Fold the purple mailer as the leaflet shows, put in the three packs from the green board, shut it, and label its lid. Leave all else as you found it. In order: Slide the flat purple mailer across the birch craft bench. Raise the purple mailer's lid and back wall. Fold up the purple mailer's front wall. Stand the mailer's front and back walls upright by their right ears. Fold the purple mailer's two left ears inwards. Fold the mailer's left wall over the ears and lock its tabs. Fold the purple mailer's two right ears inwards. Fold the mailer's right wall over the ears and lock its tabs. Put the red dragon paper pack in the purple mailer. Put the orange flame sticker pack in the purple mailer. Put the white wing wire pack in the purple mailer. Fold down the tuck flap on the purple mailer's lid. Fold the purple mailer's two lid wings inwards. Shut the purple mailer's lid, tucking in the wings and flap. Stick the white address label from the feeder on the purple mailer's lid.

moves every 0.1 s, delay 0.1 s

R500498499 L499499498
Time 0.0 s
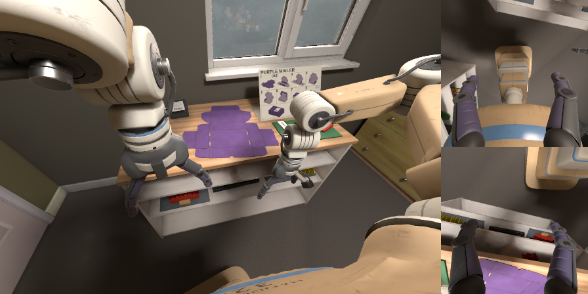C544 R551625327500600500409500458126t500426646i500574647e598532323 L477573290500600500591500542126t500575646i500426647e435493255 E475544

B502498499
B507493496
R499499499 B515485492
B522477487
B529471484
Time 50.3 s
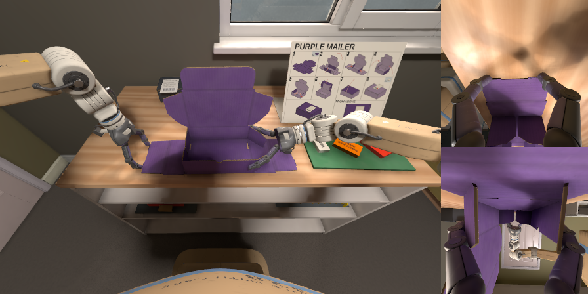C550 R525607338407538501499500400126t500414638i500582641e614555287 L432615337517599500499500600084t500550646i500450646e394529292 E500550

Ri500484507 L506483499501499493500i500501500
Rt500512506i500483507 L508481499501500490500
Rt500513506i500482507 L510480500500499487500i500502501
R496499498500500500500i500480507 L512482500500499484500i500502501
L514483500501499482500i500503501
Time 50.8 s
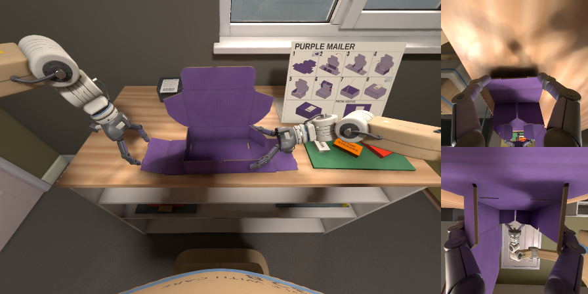C550 R525607338407538501499500400126t500414639i500582641e614555287 L434609336526597500499500600084t500550646i500449646e390528289 E500550

L516487500501499483500
L517490500501498484500i500504501
L512494500501498490500t500501500
Li500505501
Li500505501
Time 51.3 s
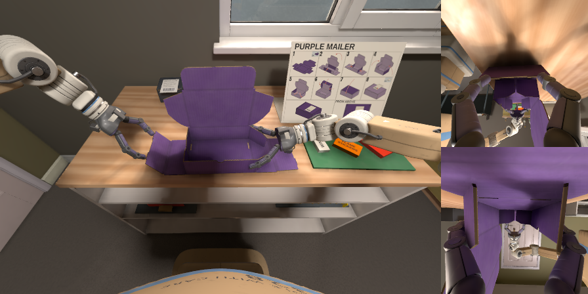C550 R525606339407538501499500400126t500414638i500581641e614555287 L440600337552585500499500600084t500550646i500449646e384531285 E500550

L503502499501499499500
L501502499i500506501
L494504498501498503500
L487507497501498506500i500506501
L481514497501498509500
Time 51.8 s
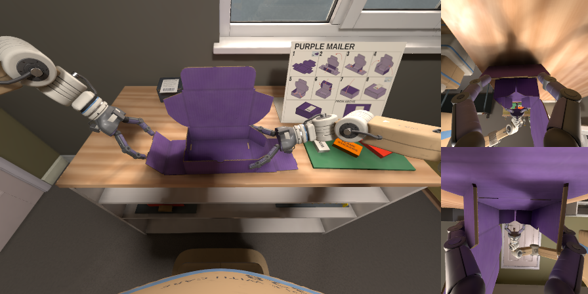C550 R525607338407538501499500400126t500414638i500581641e613555287 L439601337551586500499501600084t500551646i500450646e383531285 E500550

L479522498501499511500i500505501
L484526498500499510500
L492525499500499508500
L500519499501499506500t500499500i500501500
L506513499i500500499
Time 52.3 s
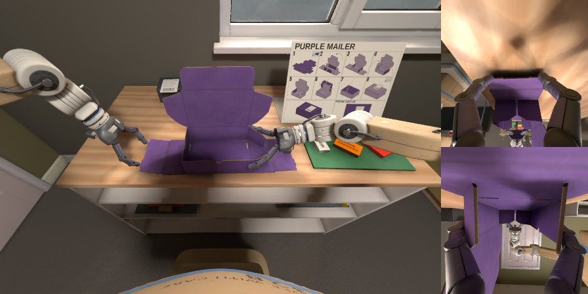C550 R524607338407538501499500400126t500414638i500581641e614555287 L431612336537593500497501600080t500551646i500454647e385533286 E500550

L509506499500500501500i500499500
L511503499
L511503499i500499501
L509502499i500498501
L508498499
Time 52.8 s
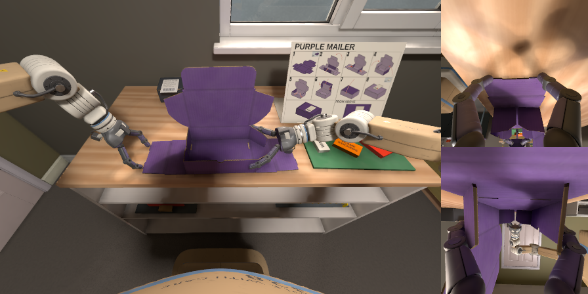C550 R526606339407538501499500400126t500414638i500581640e614555287 L432615336533594500497501600080t500550646i500453646e387534288 E500550

L508493499i500497501
L509487500
L511483500t500501500i500496501
L513481499501500497500
L515481499501500496500
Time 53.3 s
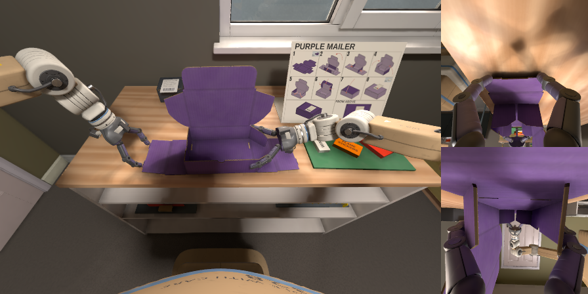C550 R526606338407538501499500400126t500414638i500582640e614555287 L433611336533594500497501600080t500549646i500452646e387532288 E500550

L516482500501499493500i500498501
L517485500501498489500
L518488499501498486500
L518492499501498486500
L513497499501498491500i500499501
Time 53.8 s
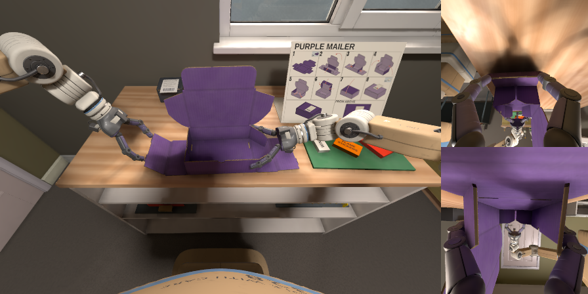C550 R526606339407538501499500400126t500414638i500582640e614555287 L439602336546589500499501600084t500550646i500450646e385530286 E500550

hold
L503503498
L502504498502499499500
Li500500501
hold
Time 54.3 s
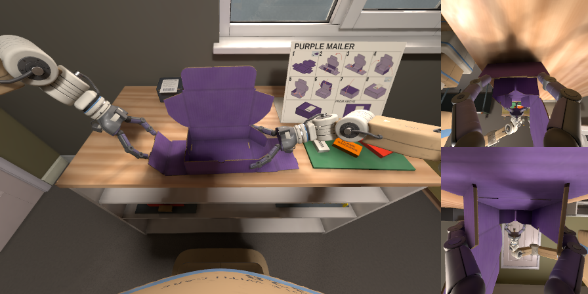C550 R526606339407537501499500400126t500414638i500581640e613555287 L442600337553585500498501600084t500550646i500449646e384532285 E500550

L500504498501499501500i500500502e499499501
L493505497501498503500
L485508496501498506500i500500502
L479516496501499509500
L478523498501499511500i500501501
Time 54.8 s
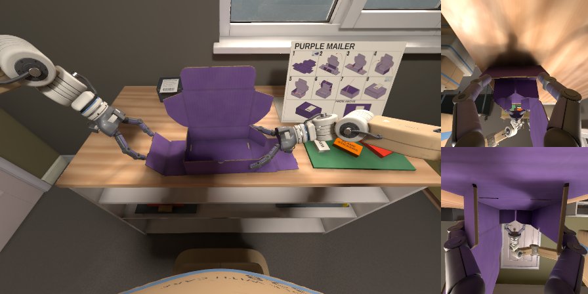C550 R525606338407537500500500400126t500414639i500581640e613555287 L440601336551586500497501600084t500550646i500450647e383530285 E500550

L484526498501499510500
L492525498501499508500i500502500
L500521499501499506500
L506515499i500501499
L510507500501499501500
